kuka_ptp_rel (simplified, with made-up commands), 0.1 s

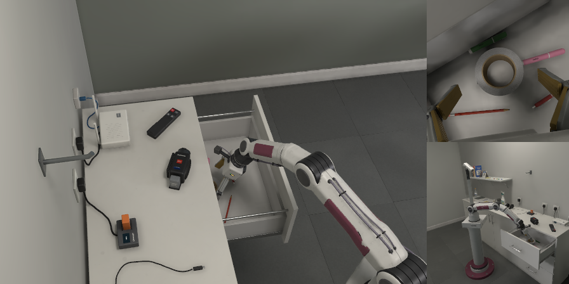R joints 16 74 55 35 36 -72, 781 -122 92, 40 24 -88, 50 -86 0, 144. Camera 88 844 1754, 38 -52 -76, -78 -63 4

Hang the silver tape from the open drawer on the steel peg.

PTP_REL {A1 -0.19, A2 1.28, A3 -1.69, A4 -0.37, A5 0.26, A6 0.60}
